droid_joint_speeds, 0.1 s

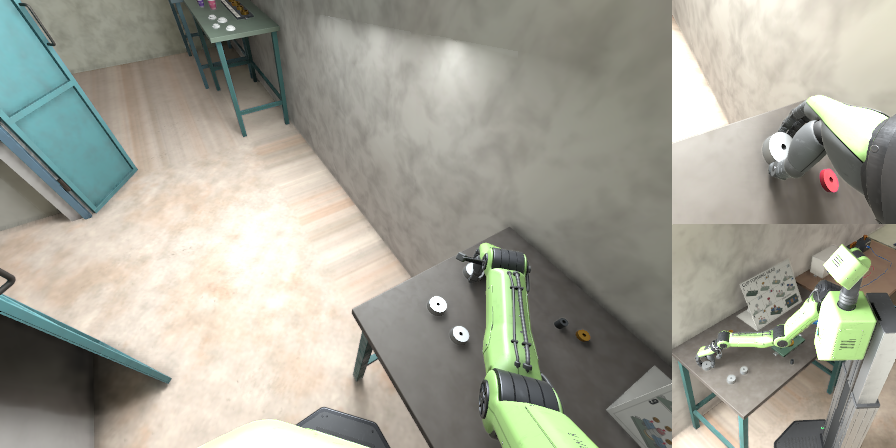R joints 25 9 62 -51 14, 624 -265 17, 0 0 -100, 96 -27 0, 47, tips 15 13 125, 23 75 126, 6 76 126, -10 40 66. Torso joints 803. Base. Camera 123 18 752, 60 15 -78, 25 -97 0

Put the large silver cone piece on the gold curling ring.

[0.00, 0.00, 0.00, 0.00, 0.00, 0.69, 0.009, 0.088, -0.011, 0.001, -0.032, 0.001, 0.000, -0.040, -0.011, 0.000, 0.000, -0.020, 0.000, 0.000, 0.000, 0.00]
